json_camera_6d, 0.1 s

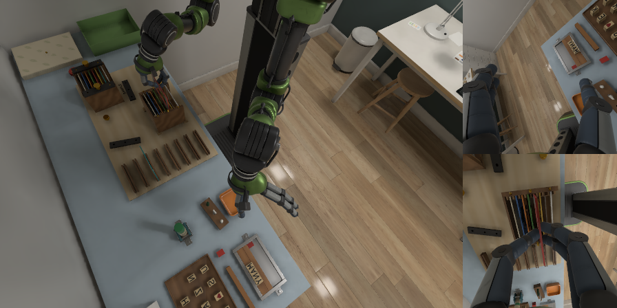R -279 -266 863, -6 28 96, 86 -48 19, 0, tips 0 -7 145, 12 8 147, -12 9 146. L 91 151 601, 45 74 50, -86 21 47, 126, tips 0 75 145, 12 -74 147, -12 -74 147. Base. Camera 917, 9 -41 -91
{"right": {"position": [-0.279, -0.266, 0.863], "rotation": [-0.513, -0.831, 0.214, 0.856, -0.479, 0.194], "gripper": 0.000, "thumb": [0.000, -0.007, 0.145], "index": [0.012, 0.008, 0.147], "middle": [-0.012, 0.009, 0.146]}, "left": {"position": [0.091, 0.151, 0.601], "rotation": [-0.239, 0.643, -0.728, -0.858, 0.212, 0.468], "gripper": 0.126, "thumb": [0.000, 0.075, 0.145], "index": [0.012, -0.074, 0.147], "middle": [-0.012, -0.074, 0.147]}, "base": [0.000, 0.000, 0.000]}

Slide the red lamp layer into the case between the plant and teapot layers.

{"right": {"position": [-0.283, -0.265, 0.878], "rotation": [-0.520, -0.812, 0.265, 0.853, -0.482, 0.197], "gripper": 0.000, "thumb": [0.000, 0.003, 0.140], "index": [0.012, -0.002, 0.143], "middle": [-0.012, 0.001, 0.143]}, "left": {"position": [0.091, 0.151, 0.601], "rotation": [-0.239, 0.643, -0.728, -0.858, 0.211, 0.468], "gripper": 0.126, "thumb": [0.000, 0.075, 0.145], "index": [0.012, -0.074, 0.147], "middle": [-0.012, -0.074, 0.147]}, "base": [0.000, 0.000, 0.000]}
